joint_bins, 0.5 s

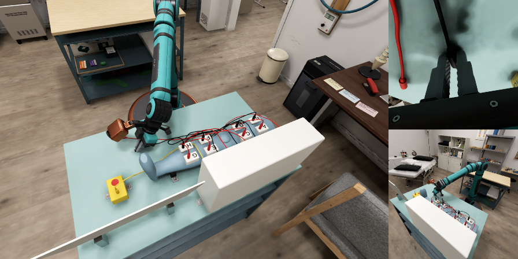R joints 43 -4 118 -32 57 79, 409 -466 867, -14 -48 -86, 96 -29 0, 11. Base. Camera 900 -668 1651, -40 47 -79, 69 72 7

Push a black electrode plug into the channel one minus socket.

108 114 124 137 136 103 0 128 128 128
